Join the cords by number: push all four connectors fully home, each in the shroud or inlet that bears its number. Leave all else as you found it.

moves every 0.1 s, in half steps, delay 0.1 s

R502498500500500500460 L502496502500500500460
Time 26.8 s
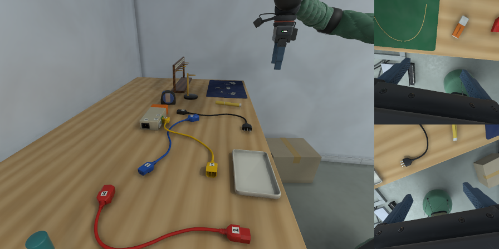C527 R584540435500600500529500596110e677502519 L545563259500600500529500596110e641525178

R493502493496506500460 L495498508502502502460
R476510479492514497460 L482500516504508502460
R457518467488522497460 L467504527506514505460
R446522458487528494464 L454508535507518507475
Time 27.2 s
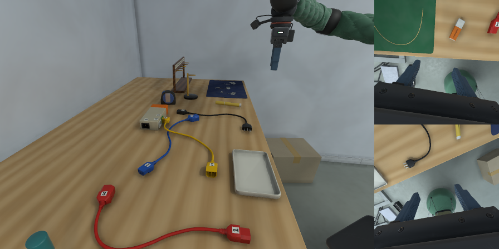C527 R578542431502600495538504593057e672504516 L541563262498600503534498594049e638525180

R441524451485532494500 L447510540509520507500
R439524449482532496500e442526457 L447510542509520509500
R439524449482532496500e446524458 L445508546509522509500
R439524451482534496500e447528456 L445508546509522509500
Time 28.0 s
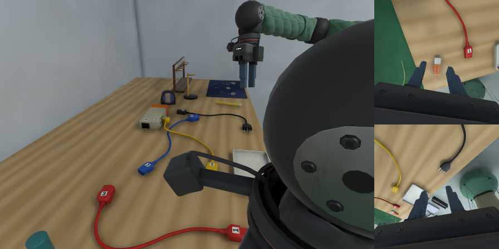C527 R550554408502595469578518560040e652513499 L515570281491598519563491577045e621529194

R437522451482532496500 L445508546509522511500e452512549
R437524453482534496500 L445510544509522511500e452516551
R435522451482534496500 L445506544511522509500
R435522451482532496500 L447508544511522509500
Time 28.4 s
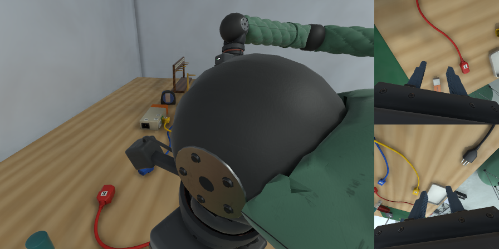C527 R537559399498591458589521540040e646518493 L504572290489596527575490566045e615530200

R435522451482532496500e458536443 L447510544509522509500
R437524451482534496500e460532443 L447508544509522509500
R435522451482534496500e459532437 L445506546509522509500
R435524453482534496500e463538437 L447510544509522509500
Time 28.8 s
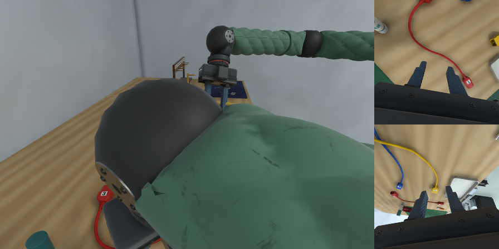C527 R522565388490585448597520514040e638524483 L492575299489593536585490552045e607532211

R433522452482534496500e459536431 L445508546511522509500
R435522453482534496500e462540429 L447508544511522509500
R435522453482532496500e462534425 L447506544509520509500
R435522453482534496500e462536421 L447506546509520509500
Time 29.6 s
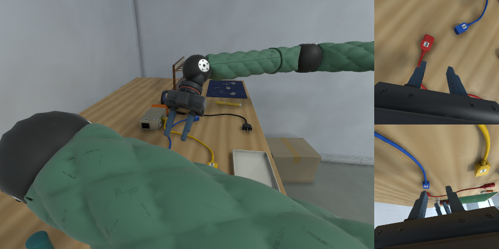C527 R490577365467571438591506459040e624536454 L465581319494584554598496517045e589539245

R440518459486530496500 L458504536507518509500
R453516467488526499500 L468504531505514507500
R472506481492518501500 L484500518504508504500
R491498493 L499496510
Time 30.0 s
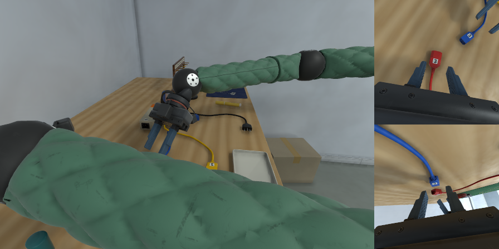C527 R479582358458566438582499443040e620539442 L457583326497581558600500506045e584539262

hold
R504494500
hold
R500504498 L504504504
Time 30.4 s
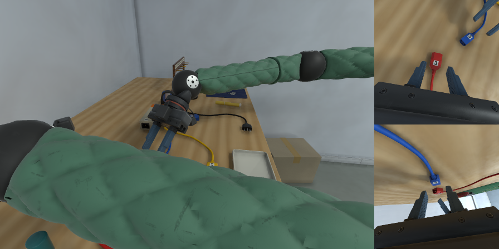C527 R479581358457566439582500442040e620539442 L457582326496581558600500506045e584539262

R497516492 L503516506504500500500
R495524487 L503524508
R495526487 L503526508
R497522492500502502500 L505520511
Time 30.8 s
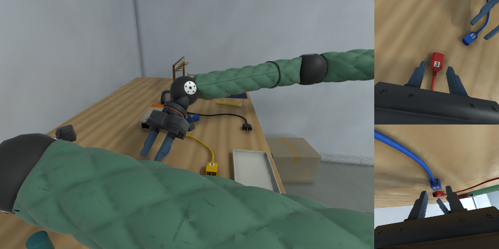C527 R477587355457566439582500442040e619542437 L457588327497580560600500506045e584542264

R499518494 L507516509
R502508496 L508508505
R504500498
L506496501
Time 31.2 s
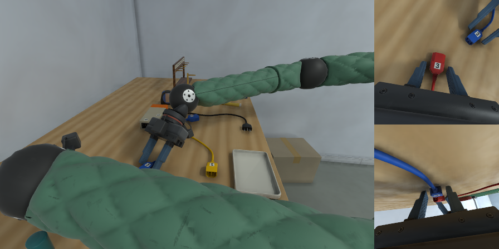C527 R476590354456566439581500442040e619544435 L457591328497580560600500506045e584544265

R504494502500500500460 L506496501500500500460
L506496501500500500460
L506496501500498500460
R504496500 L506496501500498500460
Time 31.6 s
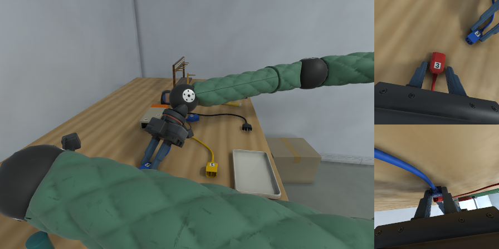C527 R476590354456566439581500442023e619544435 L457591328496580560600500506028e584544265

L504494500500500500472
hold
L506496503
Re490502459
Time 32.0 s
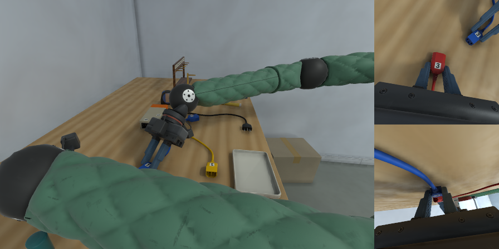C527 R476590354456566439581500442023e619545435 L457591329497580560600499506027e584544265

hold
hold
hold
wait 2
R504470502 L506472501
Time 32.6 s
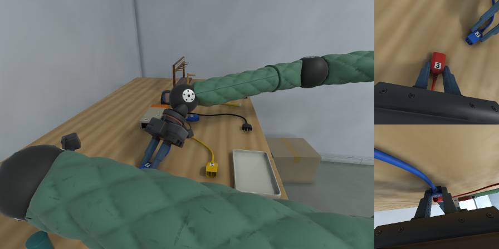C527 R476590354456566439581500442023e619543435 L457591329497580560600499506027e584544266

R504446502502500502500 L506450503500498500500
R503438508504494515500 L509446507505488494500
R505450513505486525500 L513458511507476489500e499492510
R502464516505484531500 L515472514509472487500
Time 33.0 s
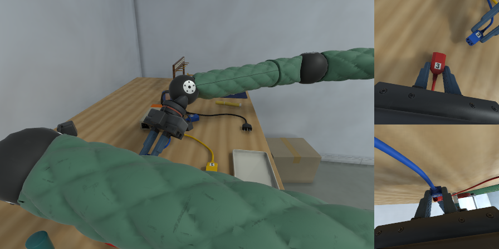C527 R476582355455565439582504443023e619540438 L457584329496579561599497510029e584541263

R500476514504484533500 L512480515510472485500
R500482514504484533500 L512488515512472485500
R500480516506484533500 L514486516512470485500
R502476516506484533500e504530496 L515486512514470485500
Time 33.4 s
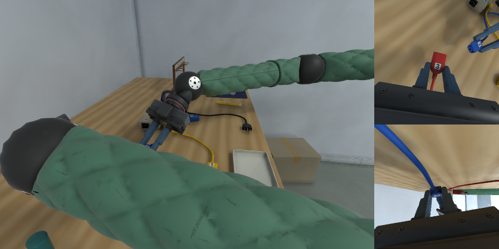C527 R475577358447555435585529456023e622544446 L460580333490575565593484533027e587543253

R504476515506484533500e503534492 L516484518514472483500
R504478517506484533500e503542488 L516484516516474484500
R502478516504484533500e502540484 L516484520518474486500
R502480514504482533500 L516486518518474486500
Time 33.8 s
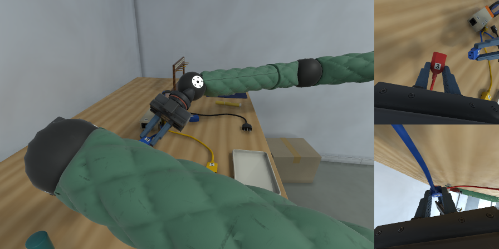C527 R475573361444546432581549467023e624548450 L462578335485571569583471547027e588545248

R504478515506482533500 L518482520520476486500
R504478515506484533500 L520480522522478484500
R504478517506484533500 L522480523524480483500e504520500
R504480515506484533500 L521478525526486483500
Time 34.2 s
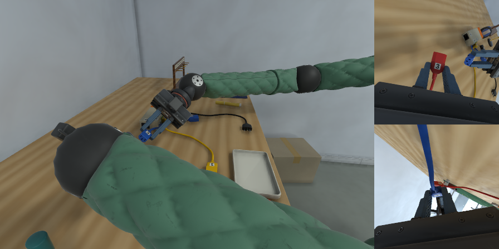C527 R475569364443535426568571481023e626557451 L466575340479561577567452556027e592549240

R504480515504484533500 L523476525528490483500
R504480515504484533500 L527480527528496483500
R504478517506484533500 L529478527528502483500
R506478515506484533500 L529478527528510483500
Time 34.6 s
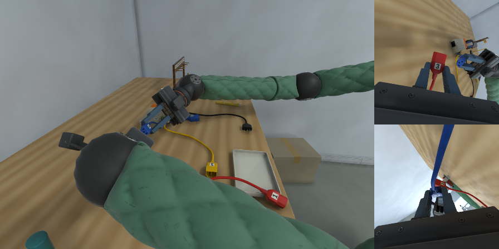C527 R476566367445524420551586491023e627564449 L471571346481547586556433548027e594555239

R507478513506484533500 L527476525526514483500
R506478515506484533500 L529480525524520483500
R506480517506482533500 L528478523522522484500
R506480515506482533500 L528482521520524484500e479510566
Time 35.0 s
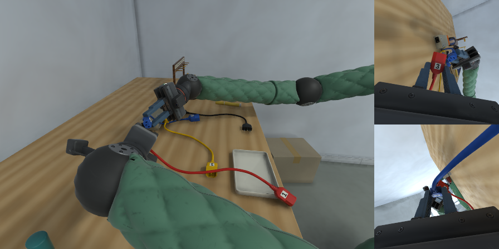C527 R476562371450516415529596501023e627567445 L476567351497531595551419528027e593561246

R507478513506484533500 L526482519518526484500
R506476515506484533500 L526480517516526484500
R508478515506484533500e475464453 L526482517512526483500
R509480513506484533500e475456451 L525482515512528483500
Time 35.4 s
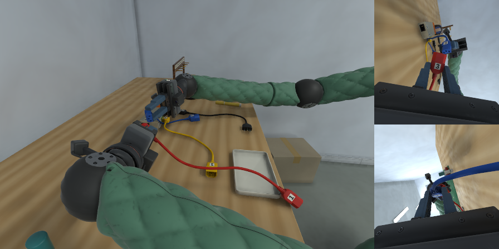C527 R477559374459509409504600508023e625565441 L482564355519518597544410508027e590561256

R508478517507484531500e474448447 L525482513512528483500
R511480513507482531500e470440442 L525484513510528483500e477490616
R513480509507484531500 L523484515508526485500
R517488496504490521500 L518488522505520489500
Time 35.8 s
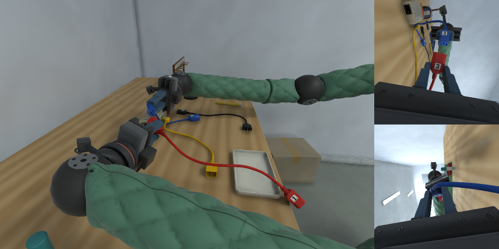C527 R478556376469504405479597511023e622559436 L486561357540506592532406493027e586560271

R518494486503496510500 L510486519505512494500
R513496487502498504500 L507490513
hold
hold
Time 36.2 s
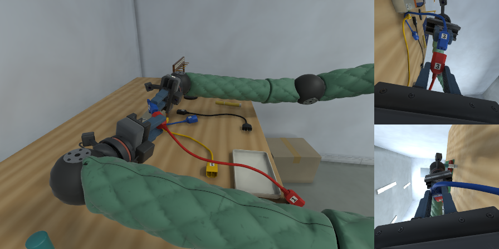C527 R480555374472504404472595512023e623560436 L487560360547502588527405488027e585558278

hold
R512488499502496502500 L512490501496502500500
R521480496502492502500 L522482498494508501500
R527472493504488504500 L529474493494512503500
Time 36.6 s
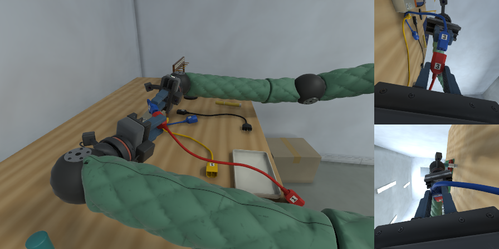C527 R480555374474504404471595512023e622559436 L488559360548504588527404489027e585557277

R531470491504484504500 L531472493494514503500
R529470491504486504500 L529474493494512501500
R523476492504488502500 L525480495496510502500
R514486498502494502500 L514488498
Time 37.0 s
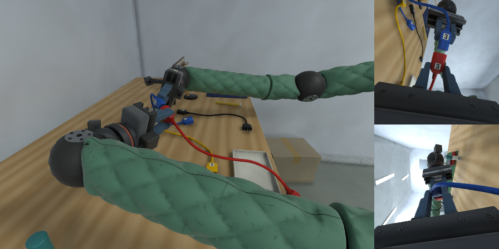C527 R485550372483506402468594511023e621556435 L493554358556508583528404491027e584556275

L508492501
L506496501498500500500
hold
hold
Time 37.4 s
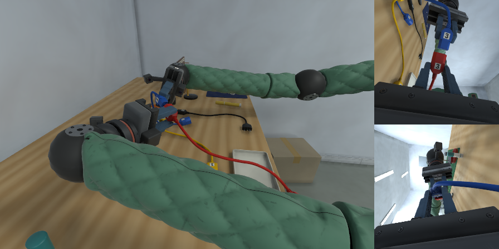C527 R486549372485506401467594511023e621556435 L494554358557509582528404491027e584555274

hold
R510498499
R511500495
R511502493
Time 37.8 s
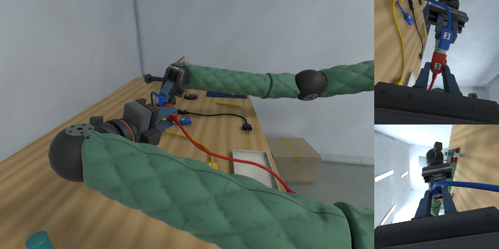C527 R486549371485506401467594511023e622557436 L494554358557509582528404491027e584555274

R511502491500502500500
R511500493
R511498495
R509496495
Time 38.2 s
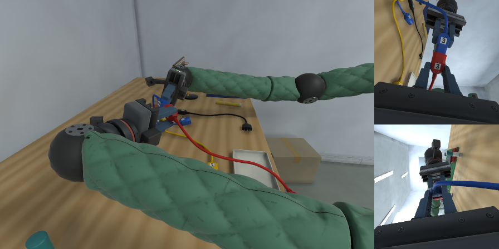C527 R487550369484506402468594511023e623560437 L494554358557509582528404491027e584555274

R509498495 L504496500
hold
R506496499
hold
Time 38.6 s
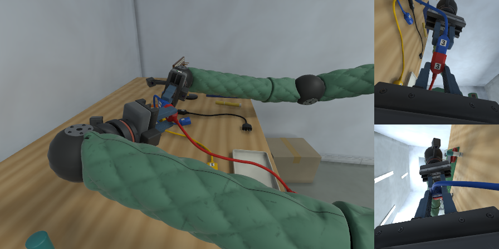C527 R488551369483506402468594511023e623561437 L494554358557509581528404491027e584555275

hold
hold
R509496495
R511498491
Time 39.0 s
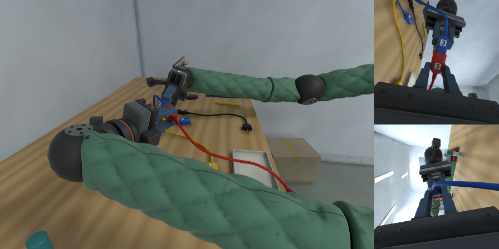C527 R488551369483506402468594511023e623561437 L494554358557509581528404491027e584555275

R513500487
R514500483
R514500481
R516500480
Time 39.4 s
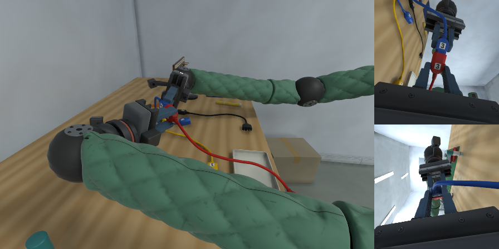C527 R489551367482506402468594511023e624564438 L494554357558510581528404491027e584555275

R517502478
R519502476
R519502474
R517502472
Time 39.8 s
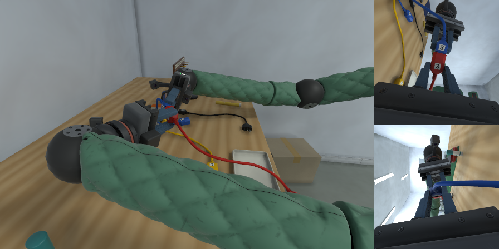C527 R490552366481506402468594511023e625566439 L494554357558510580528405491027e584555275

hold
hold
hold
R510496485
R507494491
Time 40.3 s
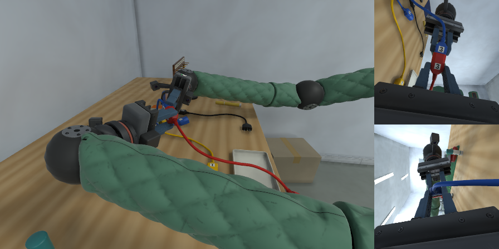C527 R490553365481506402468594511023e626567439 L494554356558510580529405491027e584555274

R502494496
R500492500
R500492504
R499492506
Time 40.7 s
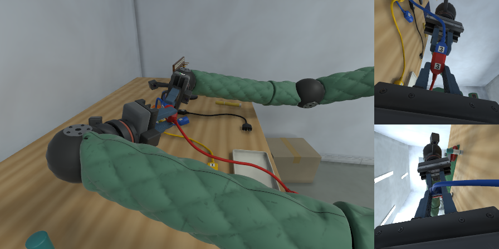C527 R490552366484506402468594511023e624564438 L493554357557510582529405491027e584555274

R499492506
hold
R502494500
R504494498
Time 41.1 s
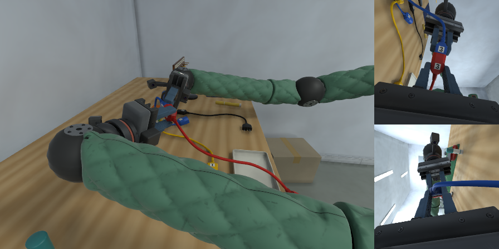C527 R489552366485506401468594511023e624563437 L493554358556509582529405491027e584555274

R504494498
hold
hold
R506496501500500500500
hold
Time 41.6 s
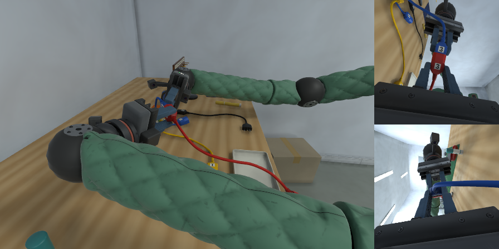C527 R490552366484506401468594511023e624564437 L493554358557509582529405491027e584555274

hold
hold
R506496501
hold
hold
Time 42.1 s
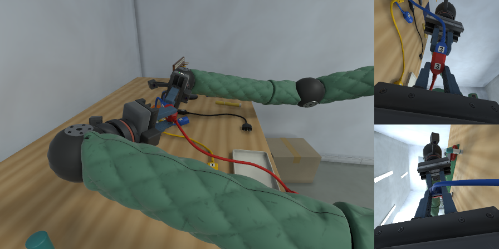C527 R490552366484506401469594511023e624564438 L494554358557509582528405491027e584555274

hold
hold
R504494500500500500517
hold
R506496501
